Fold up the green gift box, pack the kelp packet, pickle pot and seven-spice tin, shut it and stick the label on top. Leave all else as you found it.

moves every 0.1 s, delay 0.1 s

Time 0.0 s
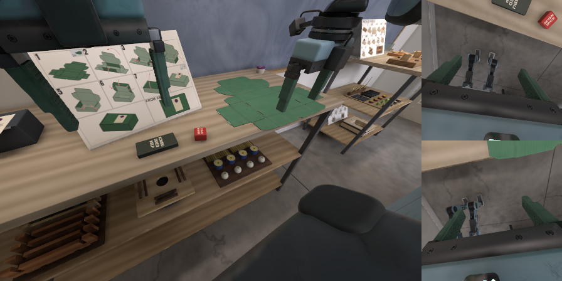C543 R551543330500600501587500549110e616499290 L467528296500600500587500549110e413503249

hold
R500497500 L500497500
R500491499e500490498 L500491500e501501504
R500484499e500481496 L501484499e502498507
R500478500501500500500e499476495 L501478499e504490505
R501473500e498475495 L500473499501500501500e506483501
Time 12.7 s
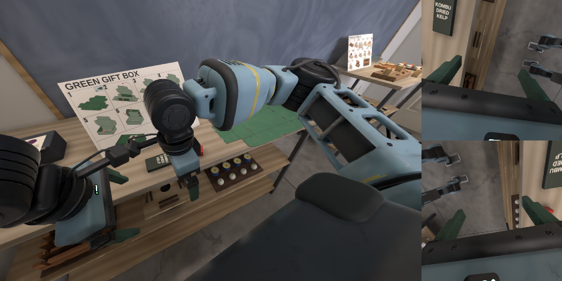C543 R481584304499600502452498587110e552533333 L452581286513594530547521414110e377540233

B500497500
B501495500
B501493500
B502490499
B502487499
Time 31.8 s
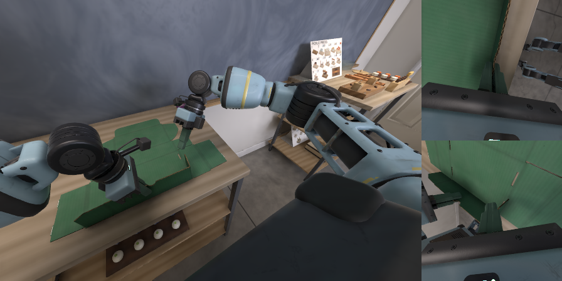C543 R473587340462580453541560569000e564546334 L452598303522597513548501412003e384551242

R511497531491516499500
R512498531490516498500
R511499531490515498500 L500501500500500498500
R510501531491515499500 L499496499501500496500
R509505531491515499500 L497491499503500493500
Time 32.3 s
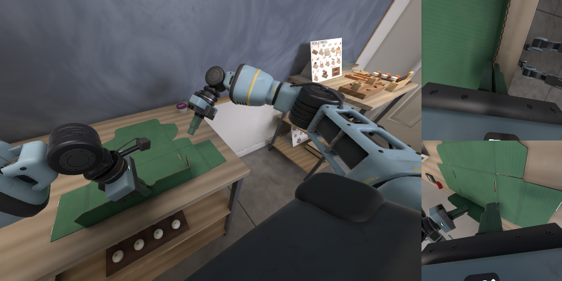C543 R480586359448571452560570539000e566548334 L451597302525596514548500412003e383551241

R508509531492515498500 L497488498504500492500
R506516529493513498500 L496488498504500492500
R501528523496508499500e483511500 L496487498504499492500
R495537514e478514499 L496488498504499492500
R487519501 L498493499
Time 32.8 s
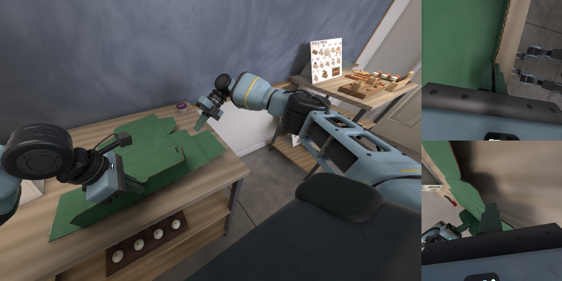C543 R481597371442568454566571522000e558554334 L450591301536591521548501413003e378552233

R482496492500500500500 L499498500501500498500
R480484488 L501500500
R481483488
R485484491 L501502500499500499500
R490487494 L502504501499500500500
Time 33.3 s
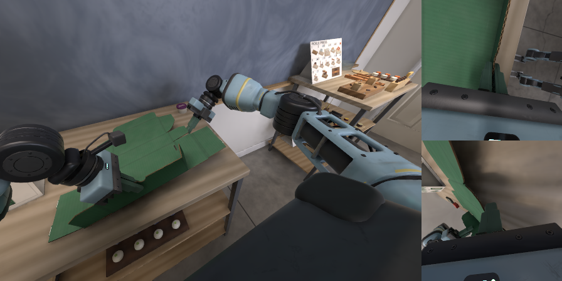C543 R472592366442568454567571522000e555552334 L449591301537591521549501413002e378552233

R491491495501500500500 L503506501498501502500
R490495494502500500500 L504507502497501503500
R488499493503500499500 L504508502497501503500
R487503492503500499500 L503509501497501504500
R485507491503500499500e495498500 L503509501497500505500
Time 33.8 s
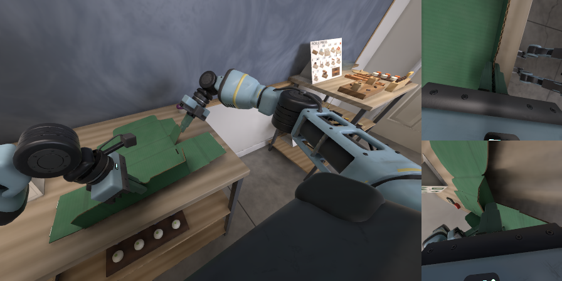C543 R465590362443571457567569525000e554551334 L451595302529594516549500413002e381552238

R483510491503500499500e492499500 L503510501497500505500
R481512490503499500500e490502499 L502509502497501504500e506496508
R481514489503499500500 L502508501497501503500
R482514490503500499500 L502504501499500501500
R483513490502500499500
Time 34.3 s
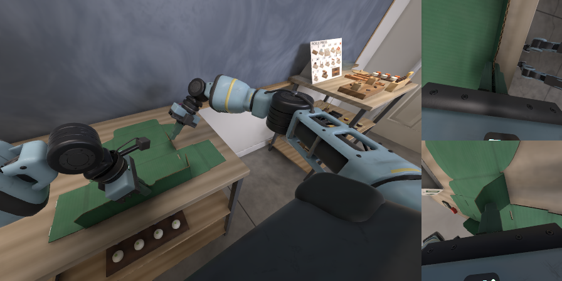C543 R455597357445574461568567530000e548552334 L452598303523597513549501413002e384550242

R486512491502500499500
R489511494503500499500
R493510496503500499500
R495508497503500499500
R497505498
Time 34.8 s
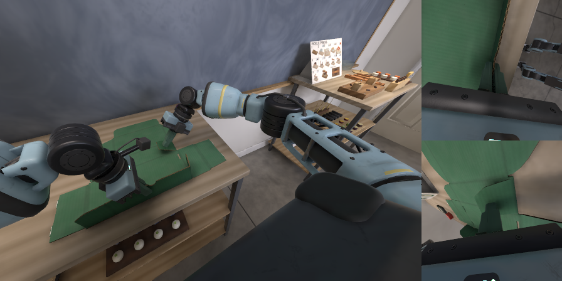C543 R451602354446576465569564533000e545553333 L452598303523597513549501413002e384550242

R498502499502500499500
R499501500503500499500
R500500500503499500500
hold
hold
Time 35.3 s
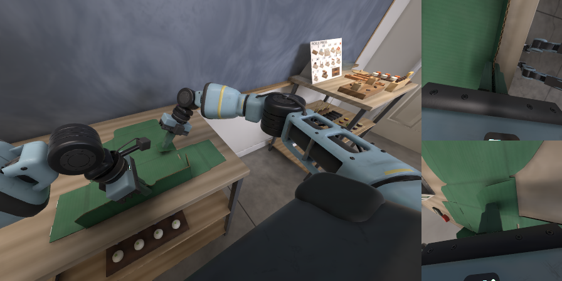C543 R450602354447578467570562536000e545552333 L452598303523597513549501413002e384550242

hold
R506488500503496501500
R512477500506492502500e514485503
R514474500508489504500e515484503
R512478498508486505500
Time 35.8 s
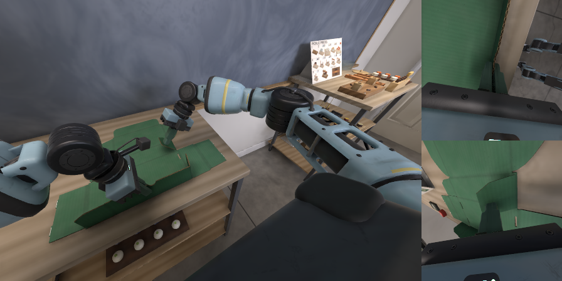C543 R455594354448579468563561548000e550548334 L452598303522597513549501413002e384550242

R510479499509485505500
R510481498509486504500
R510482494509486505500
R510485490509485505532
R508490485509485505500
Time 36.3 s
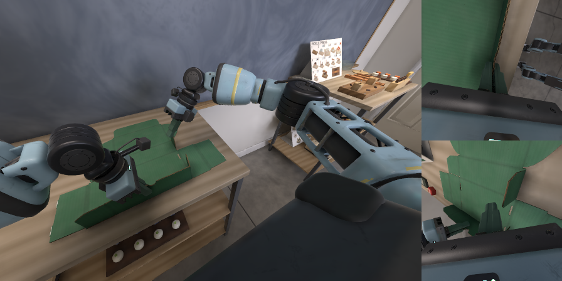C543 R460584351449580468541555573000e557544334 L452598303523597513549501413002e384550242

R506494481510486505500
R505498478510486505500e514497500
R505499478509486505500e511497500
R505499478509485505500e512499499
R505499478509485505500
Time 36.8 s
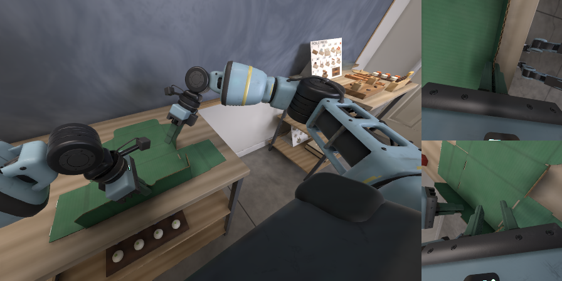C543 R463583339450581470514542590032e564543334 L452598303523597513549501413002e384550242

R505500478509486505500
R505500478509486505500
R505499478509485505500
R505500478509485505500
R505500478509486505500
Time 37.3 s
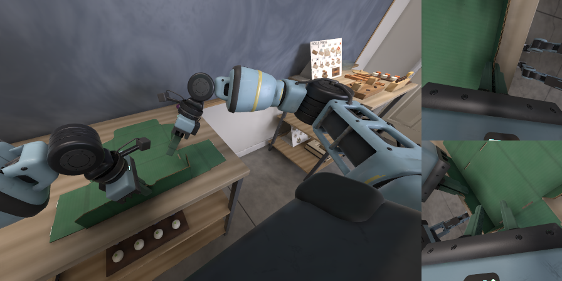C543 R466583327451582471484525596032e569544334 L452599303523597513549501413002e384550242

R504500478509486505500e507497499
R504500478509486505500
R503502478509486504500
R501507480509486504500
R497513481508487504500
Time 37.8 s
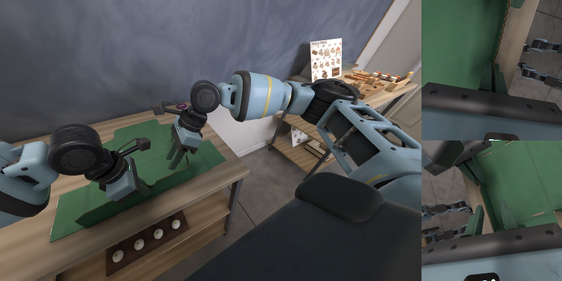C543 R468584315451583473458505591032e571544333 L452599303523597513549501413002e384551242

R490526481505492503500
R483535482
R484529487e484511502
R490518493
R495508497
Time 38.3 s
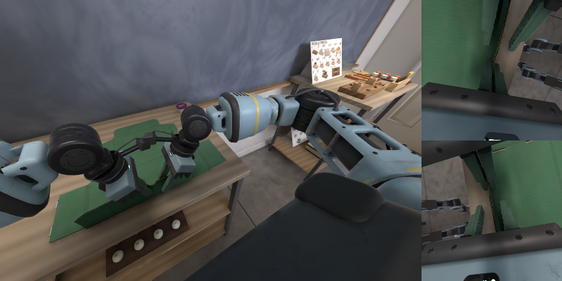C543 R461597307451583473452500588032e564550334 L452598303523597513549500413002e384550242

hold
hold
R501500500500500500468
hold
hold
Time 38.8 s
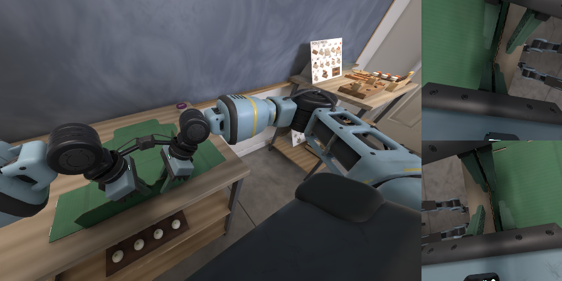C543 R461598307451583473452500588014e564550334 L452598303523597513549501413002e384550242

hold
hold
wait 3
L498502501500500500519
hold
hold
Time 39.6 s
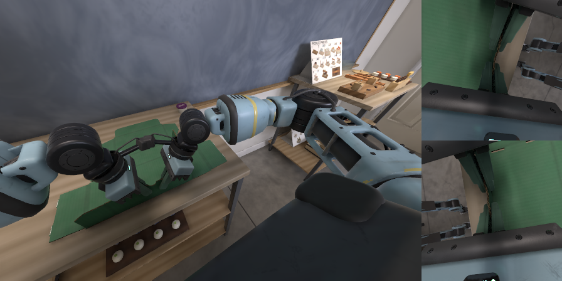C543 R461598307451583473452500588003e564550334 L452598303523597513548500412009e384551242

R500501500 L500500500
L497489498
L492471494
L484465485499500501478
L476475474497500502500
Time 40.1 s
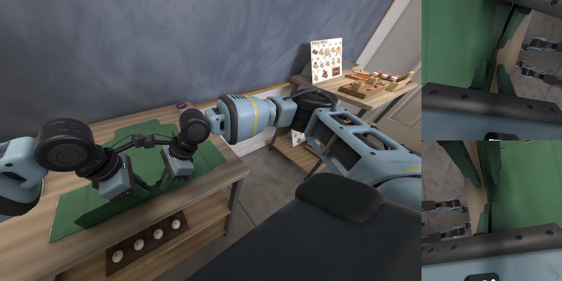C543 R461598307451583473452500588003e564550334 L449591301523597513548500412021e381546238

R501500497 L476487468496500501500e483490473
R504500492 L484495468497501501500
R507500488 L490498469498500501500
R508501487 L492500469498500501500
R506500490499499499500 L484504471497500501500
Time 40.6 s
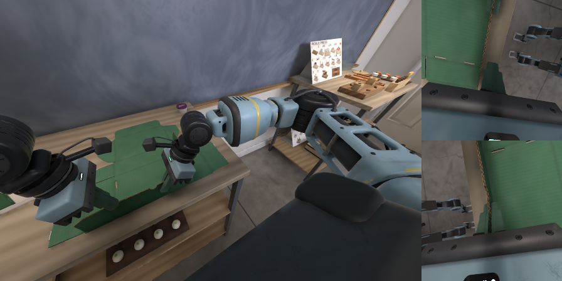C543 R463598304451583474452499588003e565550334 L440586284520598508548497413000e373544225

L472512475496500501500
L466522484496501501500
L469532495497501501500
R500501500 L475529506497497499500e498510491
L481515517496491497500
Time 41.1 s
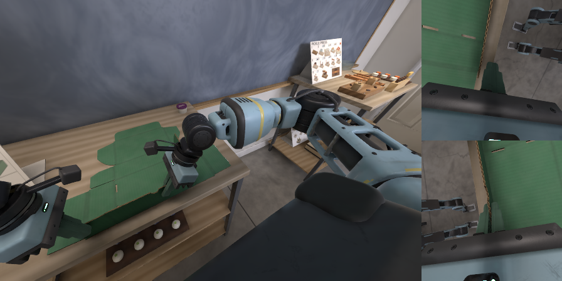C543 R464598302451583473451500587003e566550334 L425596276519598502548493413000e368550212

L487503526495488495500
L494500530495487494500
R501500499500499500500 L501500531495486494500
R501500499 L509500530495486494500
L517500525495486494500
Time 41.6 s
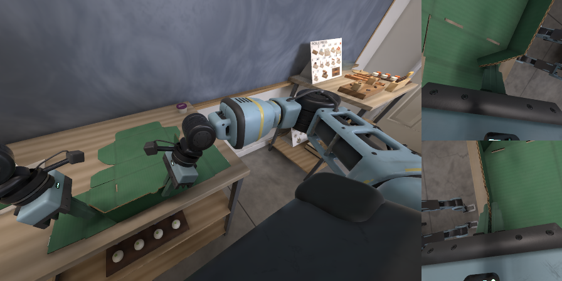C543 R464598302451583473452500588003e566550334 L422598290529596498565479427000e372551223

L521500519495486494500
L523500513496486493500e507502514
L524500507496487493500
L523500501495487493500
L520500498495486493500
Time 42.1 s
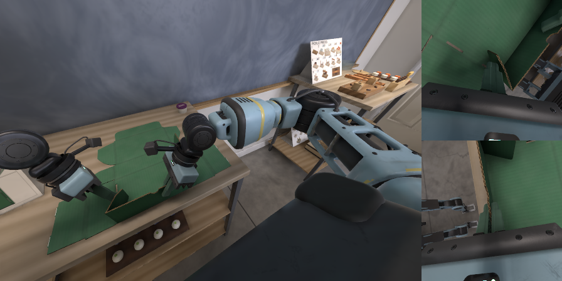C543 R464598302451583473451500587003e566550334 L434598298541591498578464449000e376553230

L513500497495486493500
L505500499495487494500
L501500500496490495500
hold
hold
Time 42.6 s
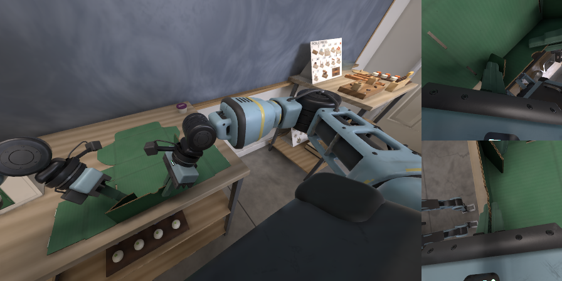C543 R464598302451583473451500587003e566550334 L438598297550586501583452471000e375556227

hold
hold
hold
L501500499
hold
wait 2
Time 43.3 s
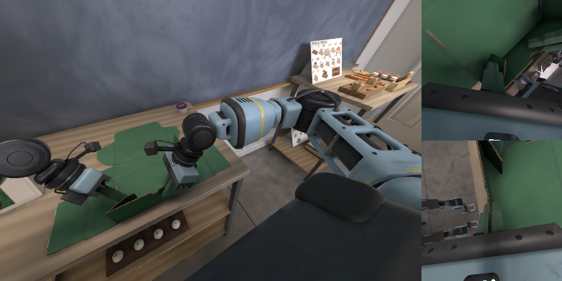C543 R464598302451583473451500587003e566550334 L438598297550586501583452471000e375556227

L488488507499497498500
L475477513497493497500
R499501500 L471476514496489495500
L472483511495486493500e496492494
L470489509494485493500
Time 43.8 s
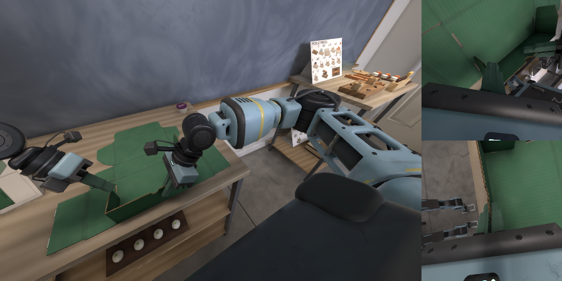C543 R464598302451583473451500587003e565550334 L427589302556583504582445486000e374552226

L468493507494484493500
L468496506494484492500
L467497506494484492500
L467498506494485493500
R500499500499500500500 L467498506494485493500
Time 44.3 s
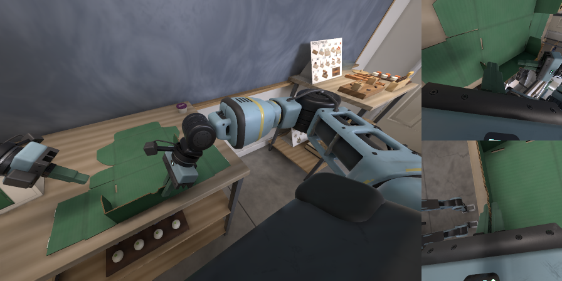C543 R464598302451583473451500587003e566550334 L409586306565575513573434517000e372553221

R502495501497500503500 L468501507494484493500
R503491501496500507500 L469504508494484493500
R504490502495500509500 L469509509494485493500
R504489502494500509500 L471516510495488494500
R504489503494501509500 L480529511497493497500e506508511
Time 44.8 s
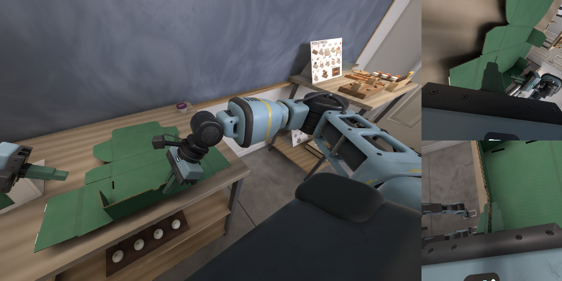C543 R465593302442575468451500587003e573553333 L392590310569568524556429543000e372556222

R504490503494501508500 L491536511499497499500
R503494502496500505500 L505518512
L517494512
L522482511
L521482510
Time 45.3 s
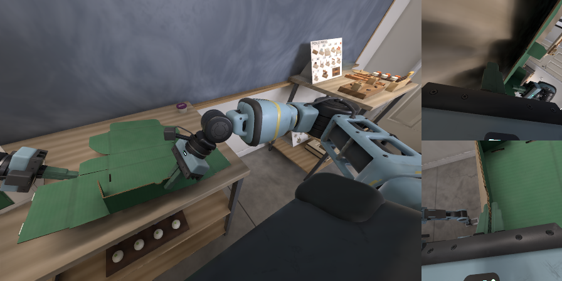C543 R467591303437569465451500587003e578554331 L396595317569568525554429545000e375558227

R499502499500500499500 L515483509
R498503499500500498500 L510486506500499500500
R497505498501500497500 L509492504496495497500
R497506498502499496500e490495502 L509496505492491495500
R497507497503499495500e488492503 L511501506490489495500
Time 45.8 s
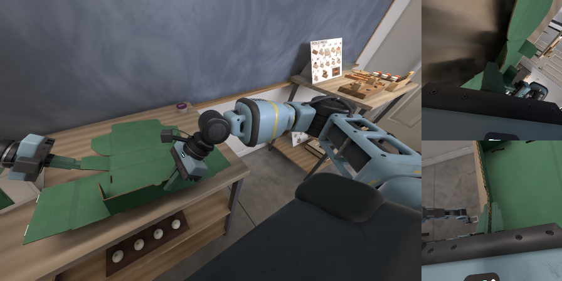C543 R466593303440573467452500588003e575553332 L402589320569567526548430553000e376555229

R497508497503499494500 L513504508490488495500
R497509497503499493500 L515508508490488494500
R497508498503499494500 L516509510490488494500e503501505
R498508498503499494500 L518513511490488494500e504502507
R498507498502499495500 L519514512490488495500
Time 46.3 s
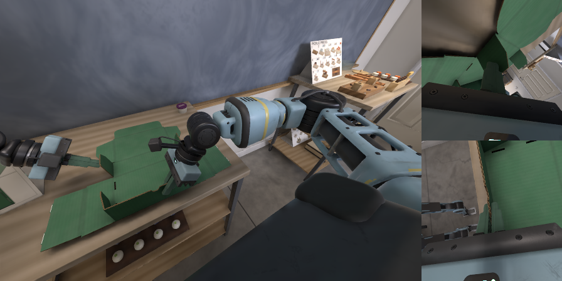C543 R464597302450582473452499588003e567550334 L412595325570565529524440576000e377556232

R499504499501499497500 L520514511490489495500
L518512510490489495500
L513511507490488495500
L509509505490488494500
L506508504490488494500
